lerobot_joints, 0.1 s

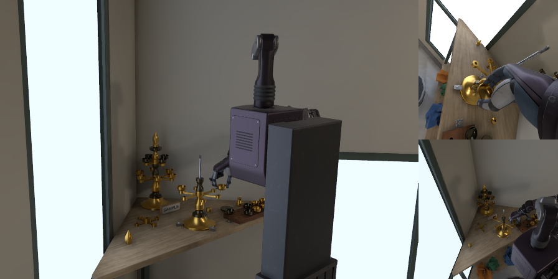R joints 78 73 -102 125 74 -36 -3, 392 -178 171, 0 -1 -100, 55 84 0, 30, tips 13 17 105, 20 60 105, 5 60 105, -8 35 48, -18 34 44. Torso joints 804. Base. Camera -804 1033 704, 71 -68 -20, -69 -73 2
{"j1.pos": 78.1, "j2.pos": 72.8, "j3.pos": -102.4, "j4.pos": 124.7, "j5.pos": 74.3, "j6.pos": -36.1, "j7.pos": -2.7, "grip.pos": 37, "thumb_x.pos": 12.5, "thumb_y.pos": 16.9, "thumb_z.pos": 104.6, "index_x.pos": 20.2, "index_y.pos": 59.5, "index_z.pos": 105.2, "middle_x.pos": 5.2, "middle_y.pos": 59.6, "middle_z.pos": 105.4, "ring_x.pos": -8.3, "ring_y.pos": 34.7, "ring_z.pos": 47.7, "little_x.pos": -18.1, "little_y.pos": 34.2, "little_z.pos": 43.6, "t1.pos": 804.3, "forward.pos": 0.0, "left.pos": 0.0, "turn_left.pos": 0.0}

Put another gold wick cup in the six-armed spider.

{"j1.pos": 78.5, "j2.pos": 70.0, "j3.pos": -102.7, "j4.pos": 124.8, "j5.pos": 74.7, "j6.pos": -36.6, "j7.pos": -3.6, "grip.pos": 19, "thumb_x.pos": 13.6, "thumb_y.pos": 34.2, "thumb_z.pos": 100.6, "index_x.pos": 18.9, "index_y.pos": 50.5, "index_z.pos": 103.2, "middle_x.pos": 4.9, "middle_y.pos": 50.6, "middle_z.pos": 102.9, "ring_x.pos": -8.3, "ring_y.pos": 34.9, "ring_z.pos": 47.4, "little_x.pos": -17.8, "little_y.pos": 34.2, "little_z.pos": 43.6, "t1.pos": 804.4, "forward.pos": 0.0, "left.pos": 0.2, "turn_left.pos": 0.0}
